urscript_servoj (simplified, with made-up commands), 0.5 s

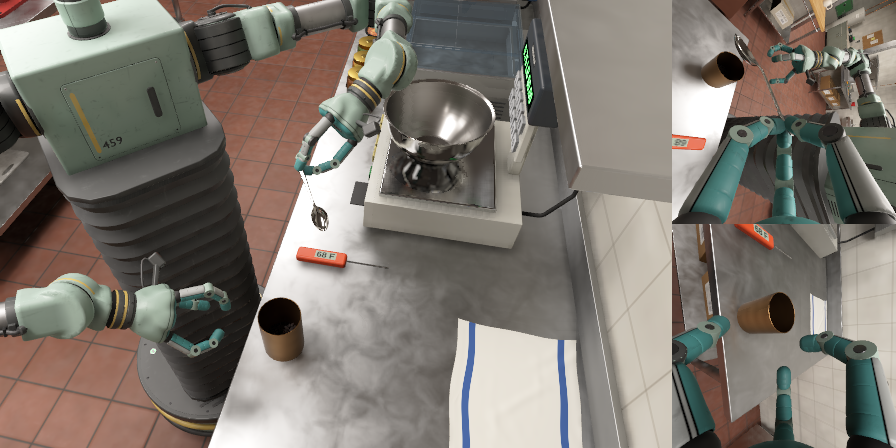R joints 80 47 -105 125 -135 25 -112, 430 -15 176, 23 79 -56, 85 12 52, 69, tips 0 -71 141, 24 14 140, -24 14 140. L joints 114 90 -110 130 -56 61 -67, 334 224 340, 11 -86 -50, 20 -47 86, 0, tips 0 9 146, 4 -4 145, -6 -3 146. Torso joints 498. Camera 896 -75 912, -55 36 -76, 55 84 0
right: servoj([1.3976, 0.8170, -1.8403, 2.1899, -2.3601, 0.4350, -1.9596])
right: rq_move(132)
right: set_thumb([0.000, -0.071, 0.141])
right: set_index([0.024, 0.014, 0.140])
right: set_middle([-0.024, 0.014, 0.140])
left: servoj([1.9833, 1.5671, -1.9212, 2.2654, -0.9809, 1.0595, -1.1754])
left: rq_move(255)
left: set_thumb([0.000, 0.009, 0.146])
left: set_index([0.004, -0.004, 0.145])
left: set_middle([-0.006, -0.003, 0.146])
set_torso([0.498])

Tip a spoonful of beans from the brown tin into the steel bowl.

right: servoj([0.9436, 0.7878, -1.7490, 1.8309, -2.1386, -0.2749, -1.5640])
right: rq_move(123)
right: set_thumb([0.000, -0.075, 0.141])
right: set_index([0.026, 0.015, 0.141])
right: set_middle([-0.026, 0.015, 0.141])
left: servoj([2.1361, 1.7878, -1.8081, 2.0907, -0.8401, 1.3933, -1.1146])
left: rq_move(226)
left: set_thumb([0.000, -0.010, 0.135])
left: set_index([-0.018, 0.010, 0.128])
left: set_middle([0.016, 0.010, 0.128])
